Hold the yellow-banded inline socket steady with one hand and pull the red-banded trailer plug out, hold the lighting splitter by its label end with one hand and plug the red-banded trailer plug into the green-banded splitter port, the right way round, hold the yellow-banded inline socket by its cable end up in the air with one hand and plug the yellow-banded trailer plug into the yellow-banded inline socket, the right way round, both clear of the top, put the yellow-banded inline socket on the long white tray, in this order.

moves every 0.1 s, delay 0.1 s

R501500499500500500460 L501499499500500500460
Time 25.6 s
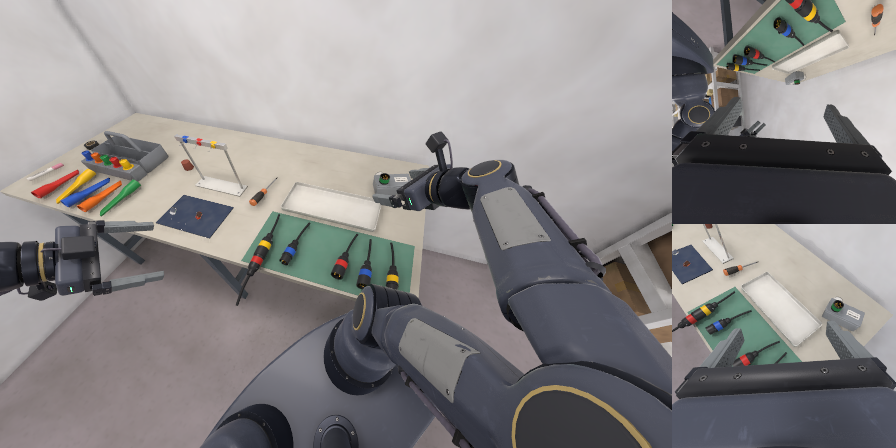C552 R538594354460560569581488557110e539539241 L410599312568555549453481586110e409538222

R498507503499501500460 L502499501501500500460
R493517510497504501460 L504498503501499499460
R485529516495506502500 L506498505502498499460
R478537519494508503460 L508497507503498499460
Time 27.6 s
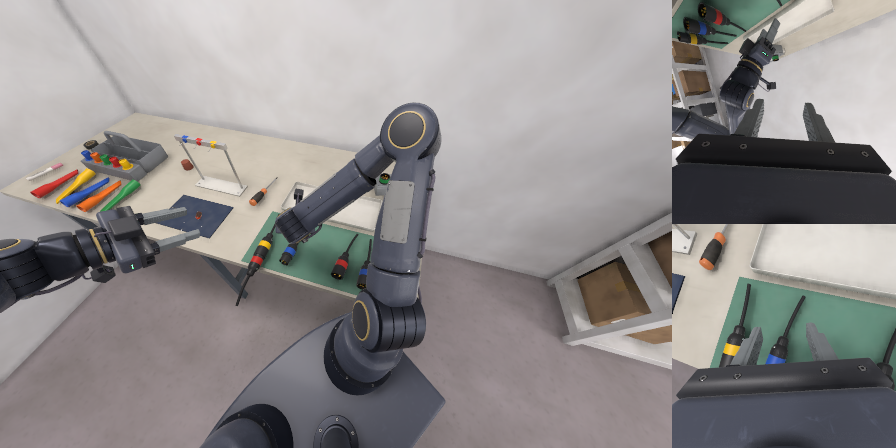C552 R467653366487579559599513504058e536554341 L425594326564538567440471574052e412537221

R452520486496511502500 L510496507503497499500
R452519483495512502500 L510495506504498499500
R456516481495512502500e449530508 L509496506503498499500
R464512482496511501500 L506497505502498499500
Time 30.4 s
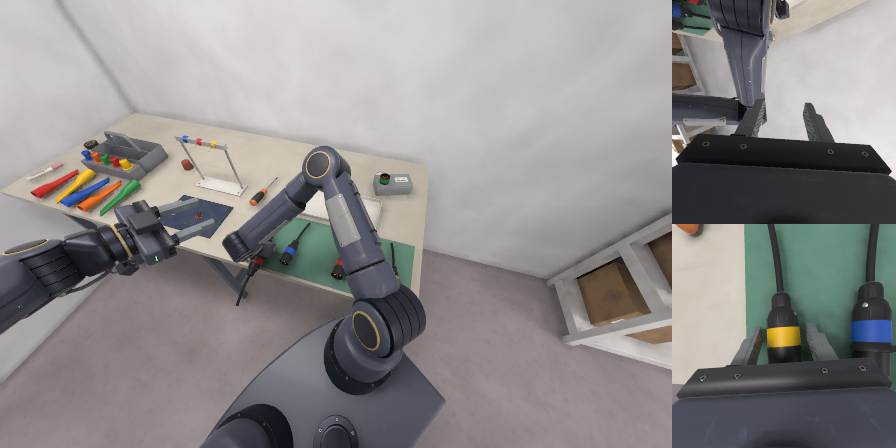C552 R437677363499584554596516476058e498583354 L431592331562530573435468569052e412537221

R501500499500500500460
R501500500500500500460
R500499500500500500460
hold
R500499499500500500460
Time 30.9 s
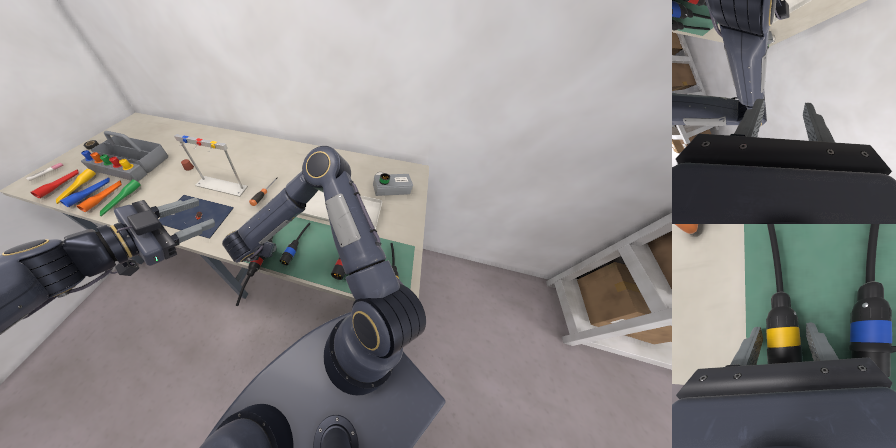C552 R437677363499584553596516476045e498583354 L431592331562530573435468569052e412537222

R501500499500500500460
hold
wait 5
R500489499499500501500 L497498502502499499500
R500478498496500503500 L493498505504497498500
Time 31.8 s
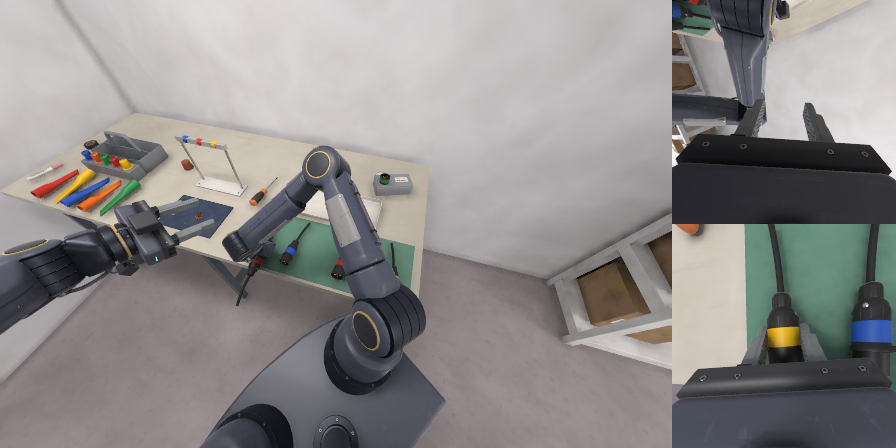C552 R437677363499585553596516476040e498583354 L431592331562530573435468569052e412537222

R498470498492499507500e528485503 L491500507505495497500
R498471496487498510500 L490503508507495496500
R498471497485497512500 L491507507508495496500
R497471497485497512500 L492511505508495496500
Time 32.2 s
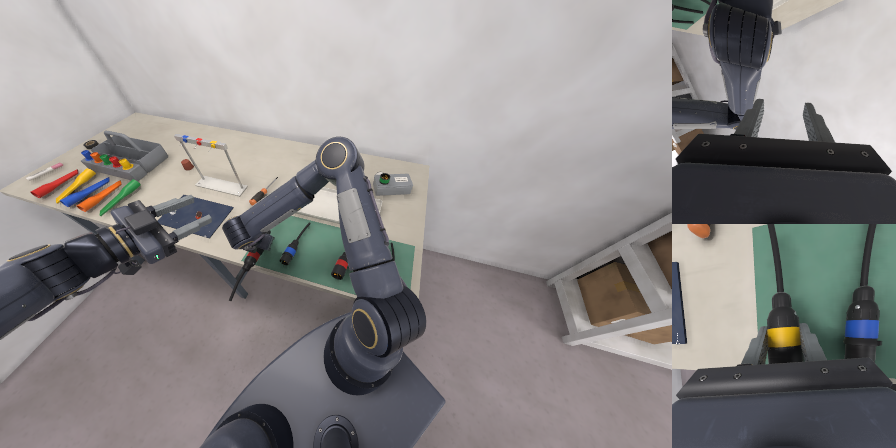C552 R436667362491589544594521475040e508577355 L428592334559522578430466563052e409538223

R496469496484497512500 L494515502507494496500
R496470495484498511500 L495516501507494497500
R496469496484498511500 L497519500507494497500
R496469496484498511500e530509505 L500521500508495496500
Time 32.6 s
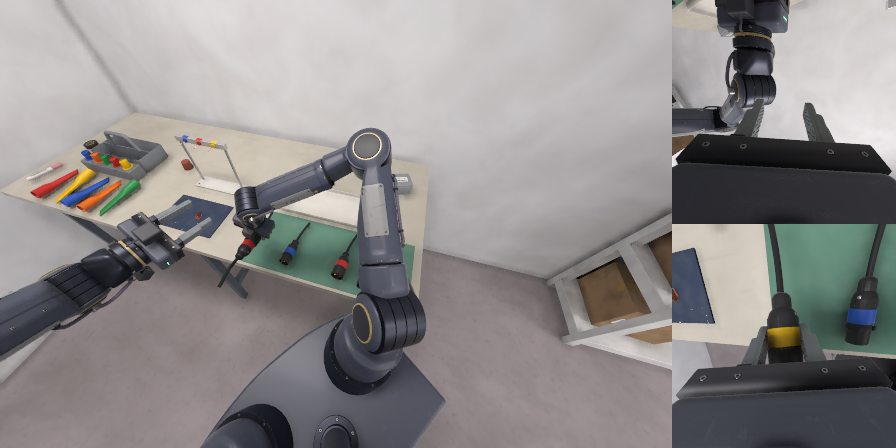C552 R435654360473594520590532472040e526574356 L424599336552509585423463552052e403543228

R497469496483497511500 L503522500508495496500
R497468495483497511500 L506523499508495496500
R497468495483497510500 L509522499507495496500
R497468495483498510500 L510521499507495496500
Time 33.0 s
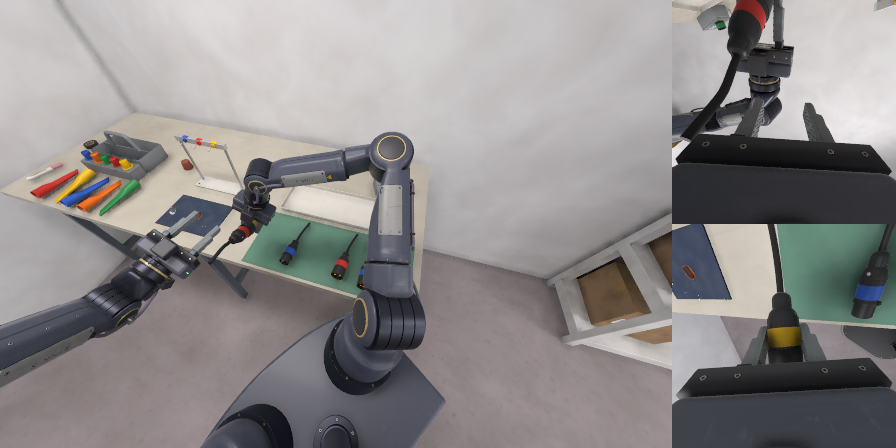C552 R433641359458591497586539467040e536579357 L426608336546497589417463542052e395550236

R498473496485498508500 L510517501506495497500
R496474492487498507500 L511516502505496499500
R494480489490500504500 L511512503503497500500
R493483487491502503500 L508509505
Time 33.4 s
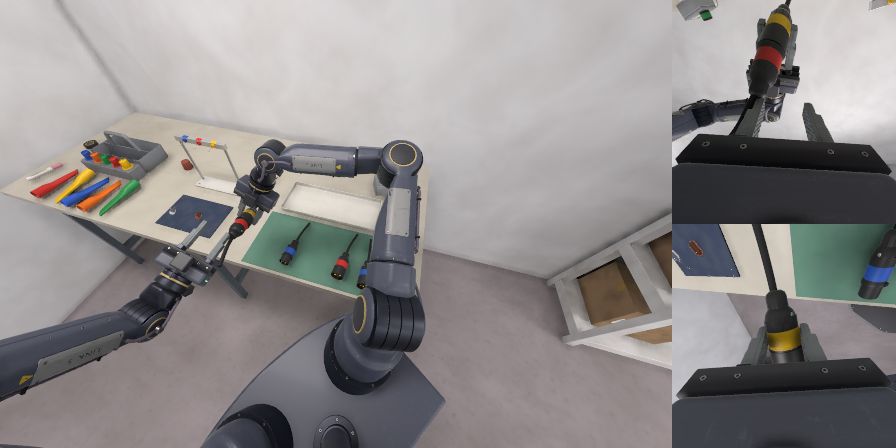C552 R434633360450585482584543467041e541584359 L428614335541487590413464534051e390556241

R493487486491504502500 L506506506
hold
hold
hold
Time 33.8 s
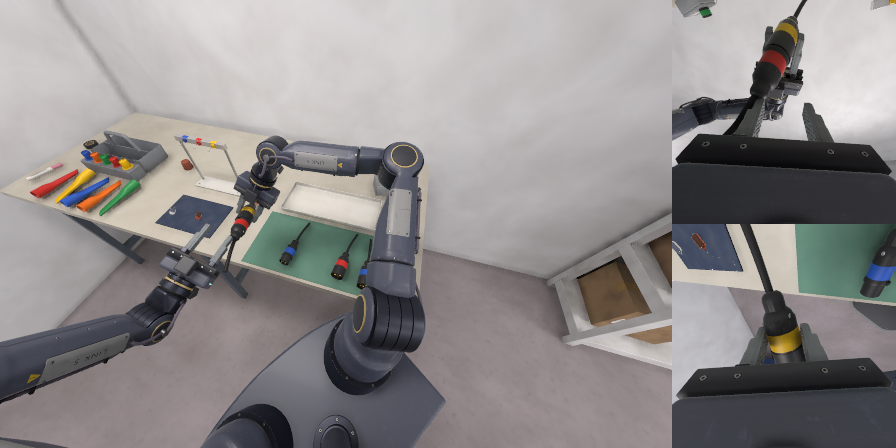C552 R434632361449584480584543467042e541584359 L429614334541486590413465534050e390557241

hold
R494491485
L501504502
L493505493
R494491487 L485507487502498501500
L480509485506500499500
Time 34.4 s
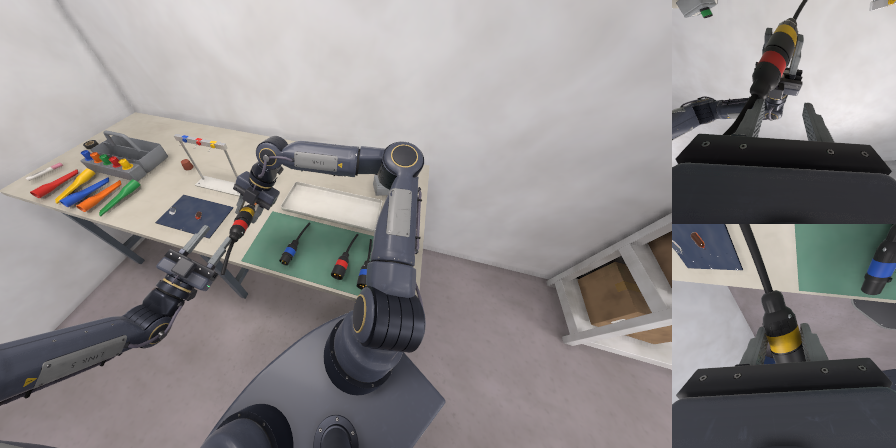C552 R433631359449583480584543466043e541584359 L427615332541486590413465534051e390557240

L481514492510503497500
R497497498497503500500 L487520501513505494500
L495523507514507493500
R498498498 L503522510515508493500
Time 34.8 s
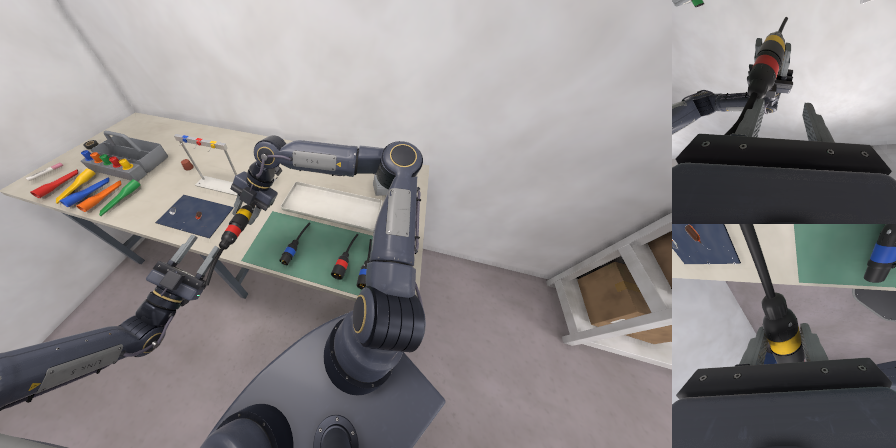C552 R433630358449583477583542464043e540584359 L419620330542473586412465532051e382568242

L511516511514507494500
L517509509512505494500
L519501507508504496500
L518497506505503498500
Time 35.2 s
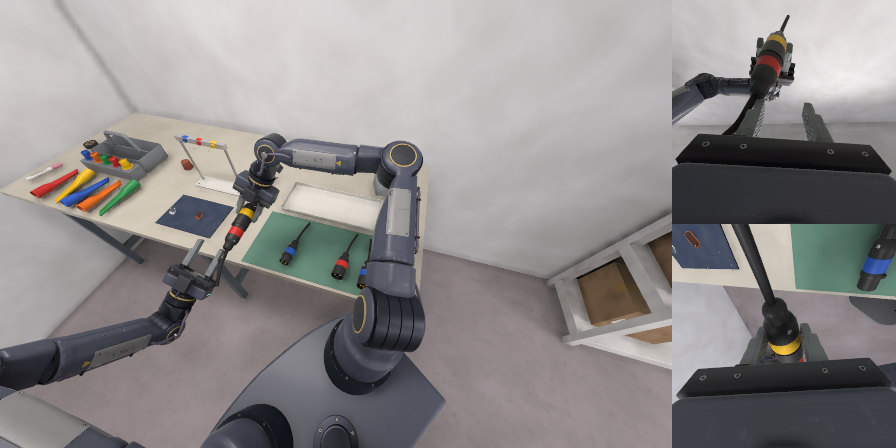C552 R434631360452585478585540467043e540583358 L420627332546453575411468534050e376587251

L515496506503501499500
L512497506502500500500
hold
hold
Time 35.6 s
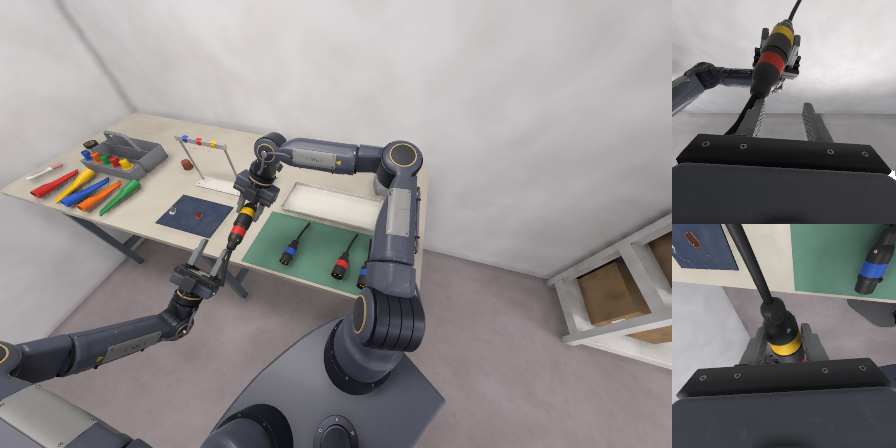C552 R435630360452585479586540468044e540583359 L422626332546447571412469535050e375591253

hold
hold
hold
hold
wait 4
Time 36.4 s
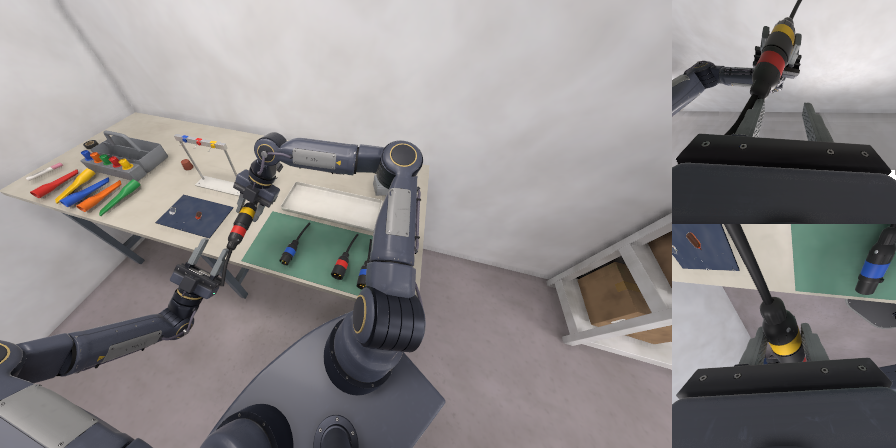C552 R435631360452585479585541468044e540583359 L422626332547446570412469535050e375591253

hold
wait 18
L500498498
L489496488
L476494476
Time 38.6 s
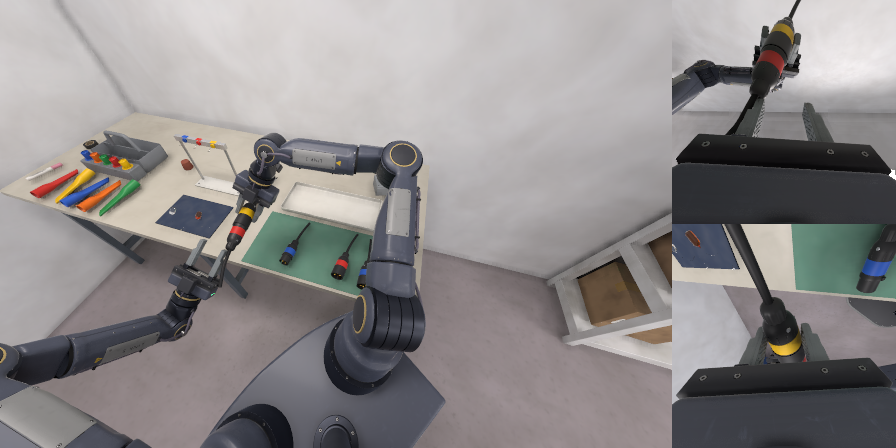C552 R433630358450584477585541466044e540584359 L419625329547447571412469535051e374590250

L471495471e495486477
R499499501496503504500 L476506479499502502500
R502500502494501506500 L488518497499504503500
R503502502491501509500 L498523510499505504500
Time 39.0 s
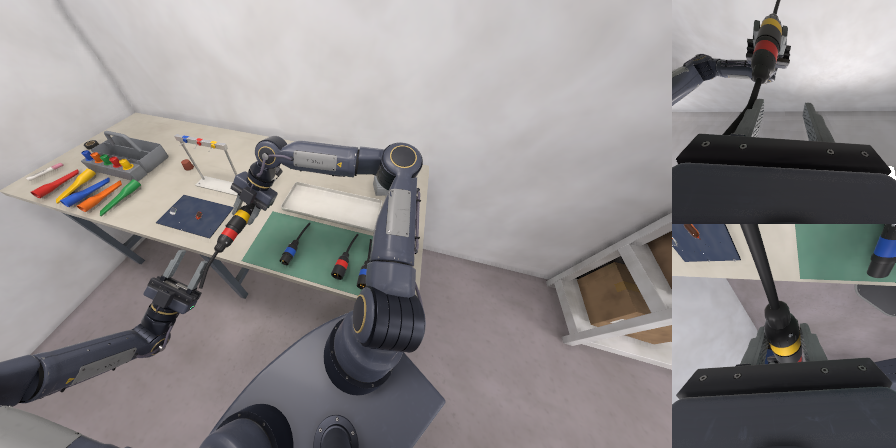C552 R432630357445579473582543461041e542587360 L410628323548449571413467536052e373589246

R503501502489500511500 L504522514500506505500
R503501500488500512500 L511514517499507506500
R502500500488500513500e514539504 L518505518499507506500
R501499498487501514500 L523495517499506505500
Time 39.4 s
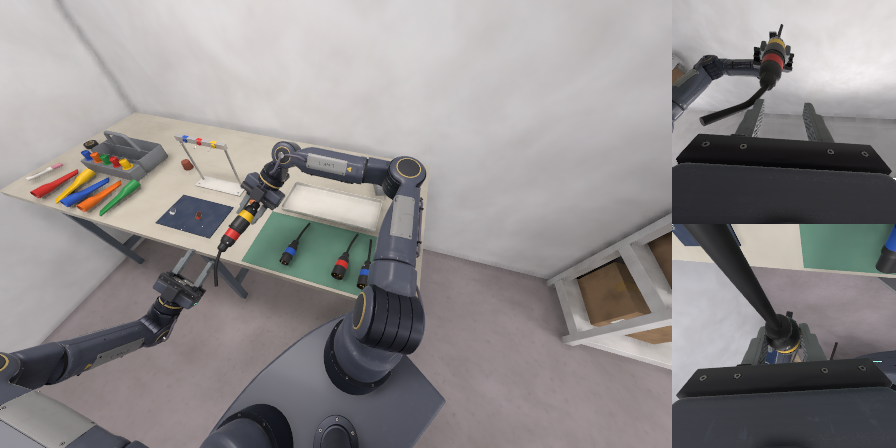C552 R435631359436566461576548457040e548599361 L412634329558453566419462544051e374594252

R499499496486501513500 L525488516499505504500
R497498494487501512500 L524484514499503503500
R496499492488501510500 L521485511500501502500
R494499490491501508500 L517488509500500501500
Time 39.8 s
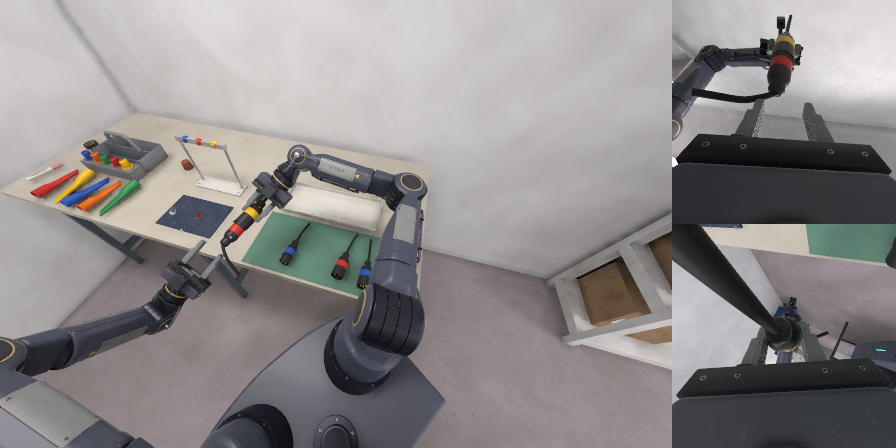C552 R437631361429551452570552451041e551611361 L419630332564456563423459549051e377589254

R492499489493501506500 L513491509
hold
R491499488 L509495507
hold
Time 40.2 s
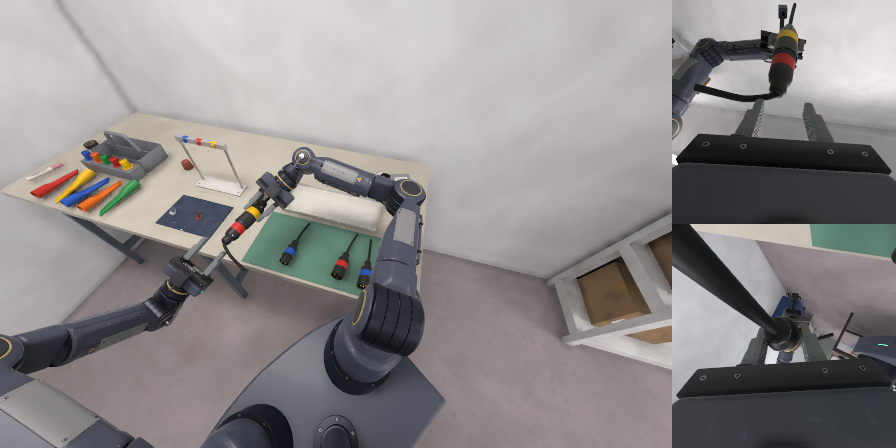C552 R437631362428547450569553450041e552614361 L420629333565456562424459550051e377588255

hold
hold
L502497496
L496498485
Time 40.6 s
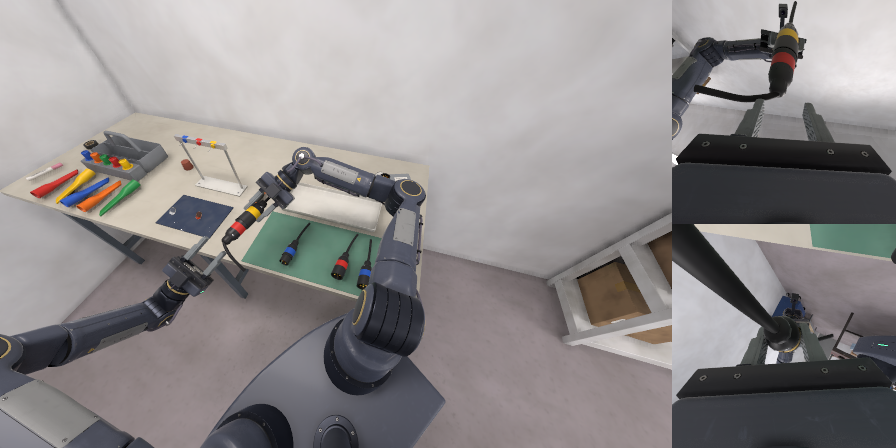C552 R437632361428547449569553450041e552614361 L419628332565456562424459550051e377587253

L490499473
L485500464
L482501456500500501500e494491476
L480502454
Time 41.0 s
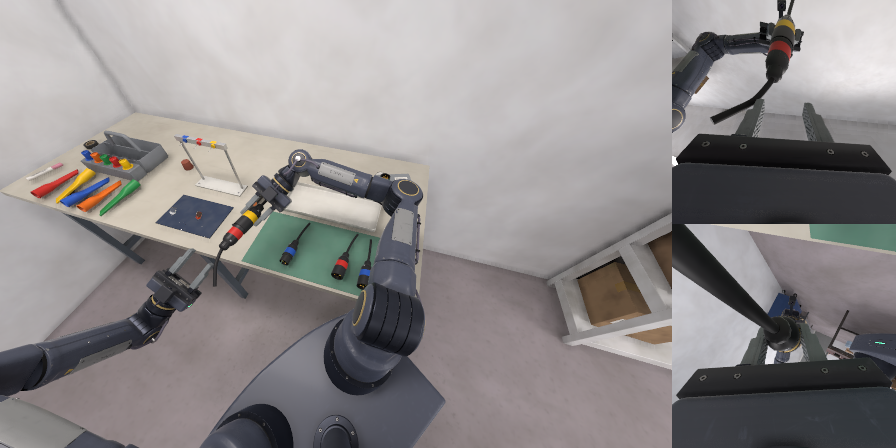C552 R436631358428546448569552450041e551615362 L413628319563456564423459548052e374585245

L482501461
L485500469
L490499479
L494499487e496502488
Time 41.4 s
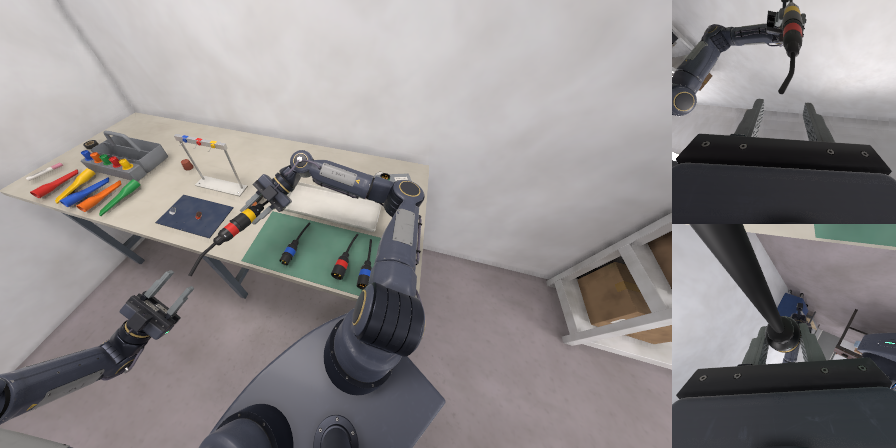C552 R435631359426545450567552448039e551615361 L406629306564457564423458549052e373582237

R501499498499501501500 L497500493e496504490
R501499498 Le496505491
hold
hold
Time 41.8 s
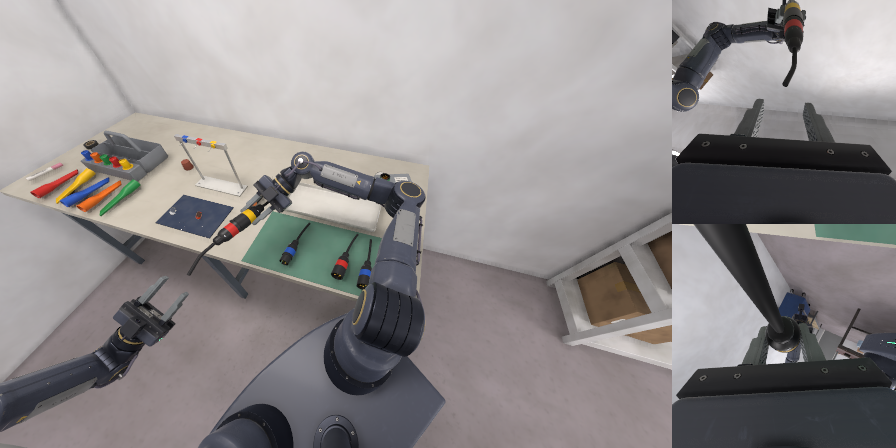C552 R435631359425544450566552447038e552616361 L405629304564457563423458549052e371584233

hold
R502499499501502497500 L508493507499497502500
R504499499501505493500 L516487516499493505500
R507498499502509489500 L525482523498489509500
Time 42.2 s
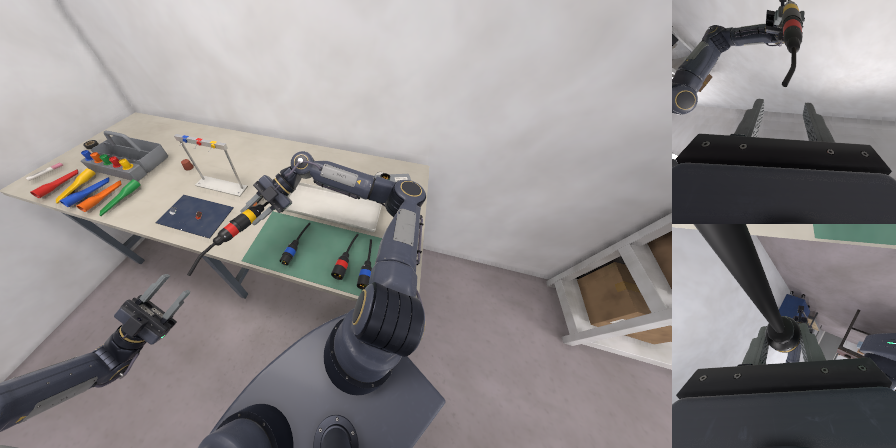C552 R436631359426548453567550445038e553612361 L408627308562459566423456546052e373580234

R508499499502511488500 L528483527497487511500
R508498498502512487500 L529484528497487512500
R508498499502512487500 L527488527496487512500
R508498499502512488500 L525492525496487512500
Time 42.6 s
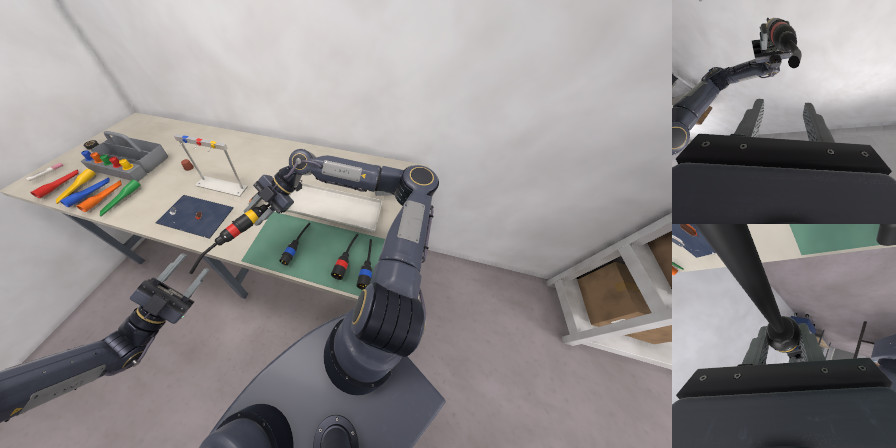C552 R438631359429561465566540437038e555601359 L418621318556470577423447535052e377571235

R509497499502513488500 L523496524496487513500
R509498499502514489500 L520502523495488513500
R508497499503514489500 L517505522495489513500
R508497498503513489500e495463485 L514509521495489513500
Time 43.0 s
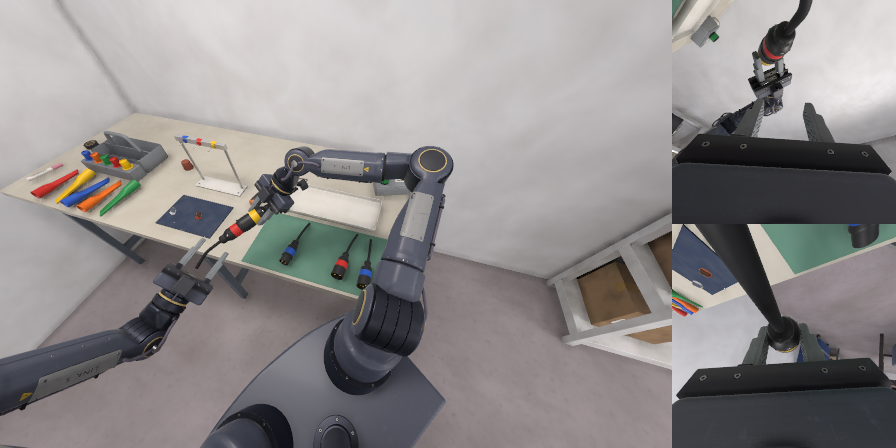C552 R442631359436575482557531424038e556580353 L428621329544486589430433525052e384563240

R508497499503513490500e493465484 L510513519495489513500
R509497499504514490500e492465482 L507518519494489514500
R509497498504514491500 L503521517494490514500
R507497498503513493500 L500520514494492512500
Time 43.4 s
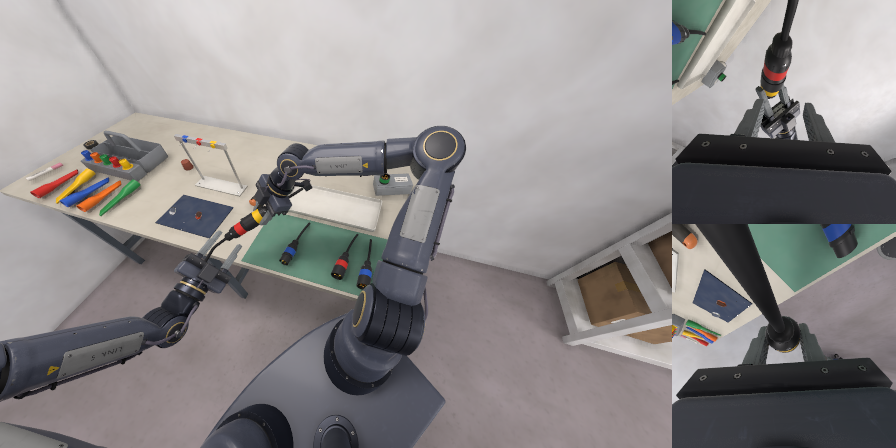C552 R445630359444583496547528416038e554568347 L431626337533499594439424520052e388561245

R506497499503510494500 L497518511495494509500
R505497499502507496500 L497514507497496507500
R503498499501504498500 L498508503498497504500
L499503501
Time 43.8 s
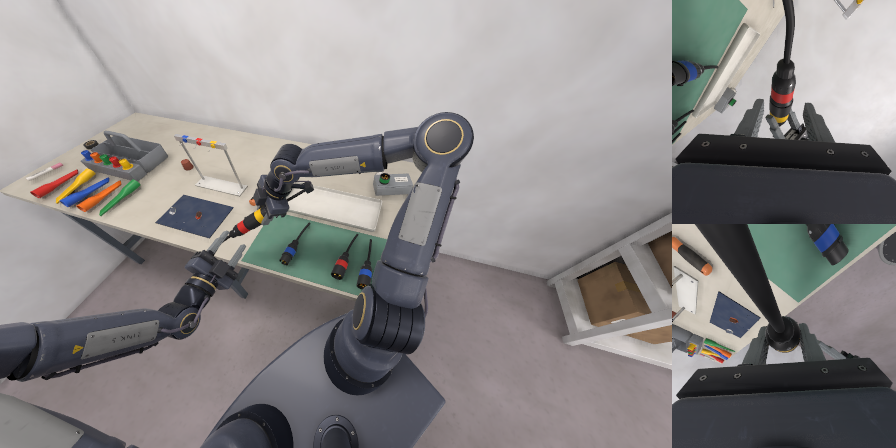C552 R447629358451587506538527412038e551559341 L430634341526508596447418521052e391562252

L500501500
R501499499500500500500
hold
hold
hold
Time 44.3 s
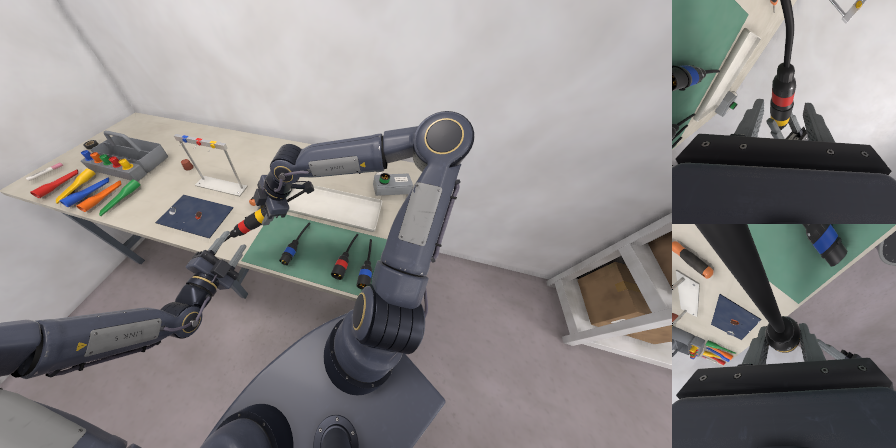C552 R447629358451587506537527411038e550558341 L430634341525509597447418521052e391562253

hold
hold
R499498498 L499499499
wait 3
L504500509499501501500
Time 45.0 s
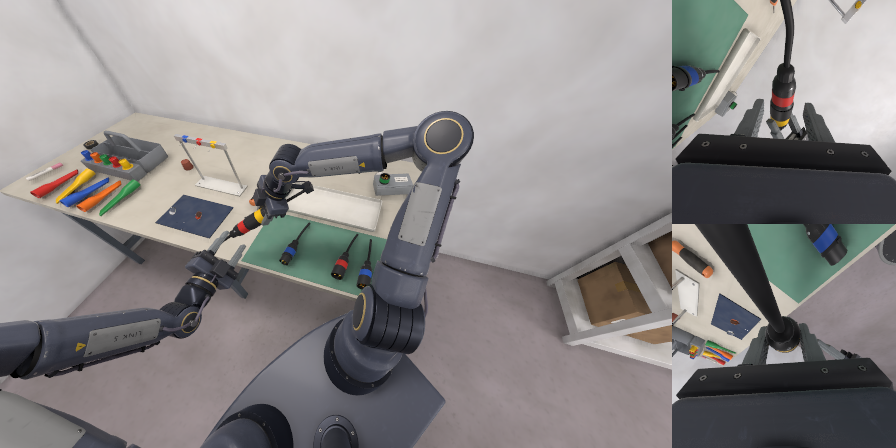C552 R447629358451587506537527411038e550558341 L430634342525509597447418521052e391562253

L507502519498502501500
L508503526498502501500
L507502526
L506501520
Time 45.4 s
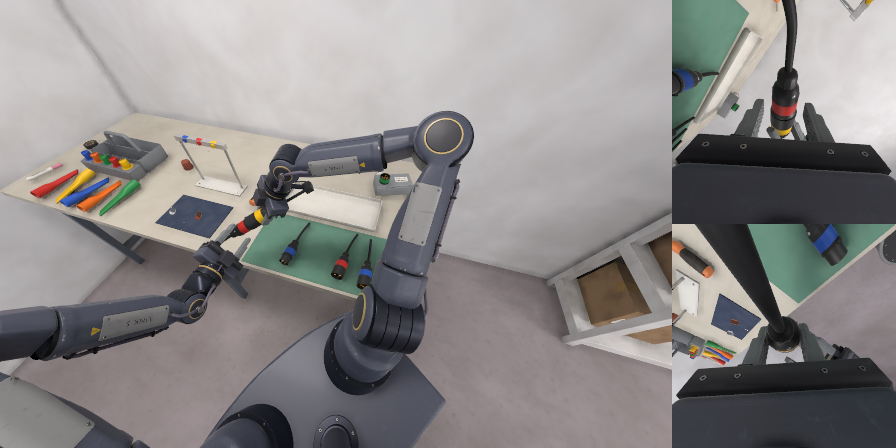C552 R447629358451587506537527411038e550558341 L432635350526511596449417524052e393563257

L505500512
hold
L500499501
hold
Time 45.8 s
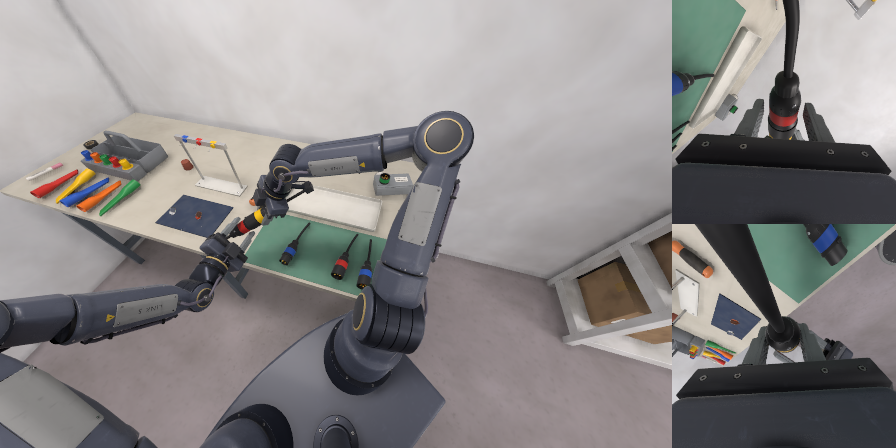C552 R447629358451587506537527411038e550558341 L433636355527511596449417524052e394564261

L500500499500500500460
L501500498500500500460
L500499498500500500460
hold
L500499499
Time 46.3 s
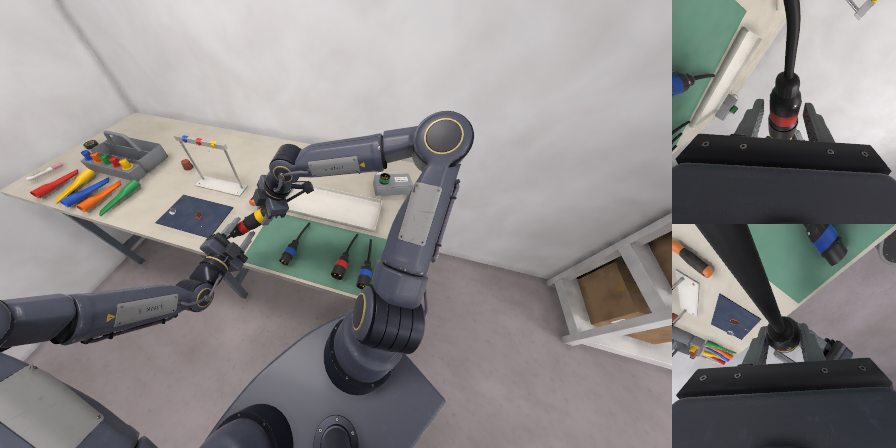C552 R447629358451587506537527411038e550558341 L433636355526511596449417524052e394564261

L500499499500500500462
hold
hold
R500499498501500500500
hold
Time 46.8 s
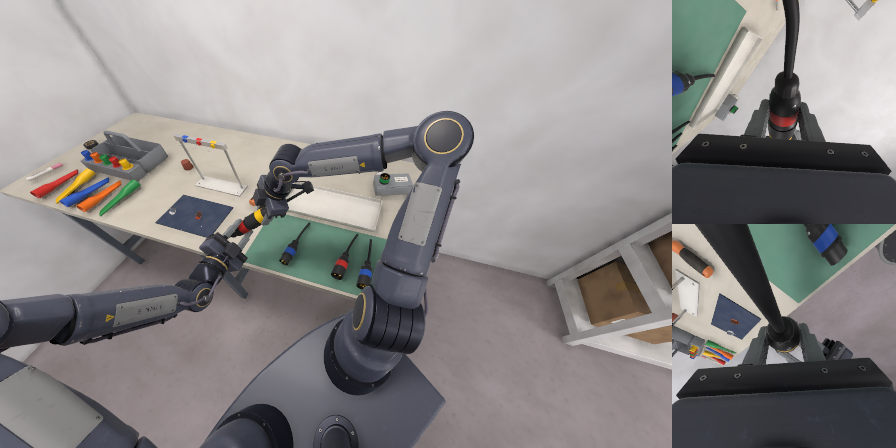C552 R447629358451587506537527411038e550558341 L433636355527511596449418524037e394564260

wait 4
L501499499500500500510
L501499499500500500509
hold
R500499499
hold
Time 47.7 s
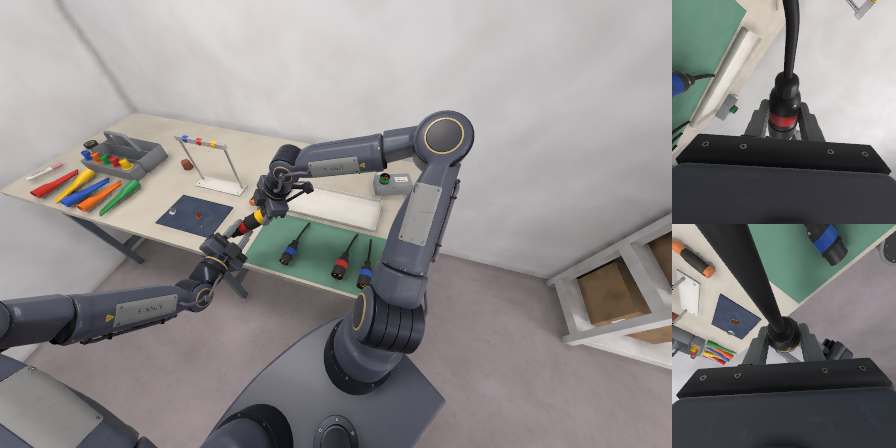C552 R447629358452587507537528411038e550557340 L433636355527511596449417524042e394564260

hold
L500500501
L501500504
L502500504500500500460
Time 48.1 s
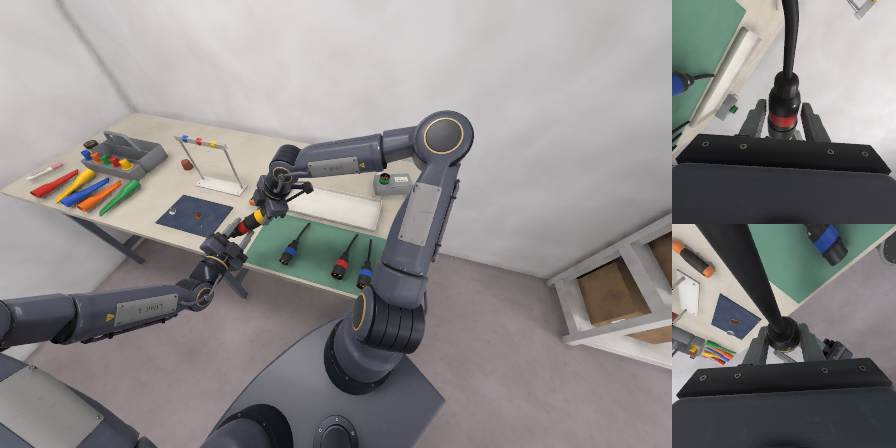C552 R447629358452587507537528411038e550558341 L433636356527511596449417524046e395565261

L501499502500500500460
L500499500501500500490
L500499499501500500490
L500499499500500500490
